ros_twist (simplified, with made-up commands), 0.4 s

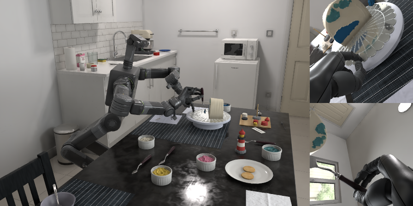R 541 -289 240, 98 -16 15, 7 88 47, 9, tips 15 35 124, 24 57 125, 6 59 124, -10 43 56, -22 42 51. L 464 -48 74, 1 0 -100, -93 38 -1, 0, tips 33 -78 95, 29 -110 121, 6 -40 64, -10 -38 59, -22 -38 54. Base. Camera 363 -1831 664, -6 95 -29, 100 5 -2

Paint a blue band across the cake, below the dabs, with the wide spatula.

right_twist: {linear: {x: 0.105, y: 0.160, z: 0.088}, angular: {x: 0.52, y: 0.41, z: 0.67}}
right_gripper: {position: 0.000}
right_thumb: {thumb_x: 0.000, thumb_y: 0.000, thumb_z: 0.000}
right_index: {index_x: 0.000, index_y: 0.000, index_z: 0.000}
right_middle: {middle_x: 0.000, middle_y: 0.000, middle_z: 0.000}
right_ring: {ring_x: 0.000, ring_y: 0.000, ring_z: 0.000}
right_little: {little_x: 0.000, little_y: 0.000, little_z: 0.000}
left_twist: {linear: {x: 0.000, y: 0.000, z: -0.002}, angular: {x: 0.00, y: 0.00, z: 0.00}}
left_gripper: {position: 0.000}
left_thumb: {thumb_x: 0.000, thumb_y: 0.000, thumb_z: 0.000}
left_index: {index_x: 0.000, index_y: 0.000, index_z: 0.000}
left_middle: {middle_x: 0.000, middle_y: 0.000, middle_z: 0.000}
left_ring: {ring_x: 0.000, ring_y: 0.000, ring_z: 0.000}
left_little: {little_x: 0.000, little_y: 0.000, little_z: 0.000}
cmd_vel: {linear: {x: 0.000, y: 0.000}, angular: {z: 0.000}}
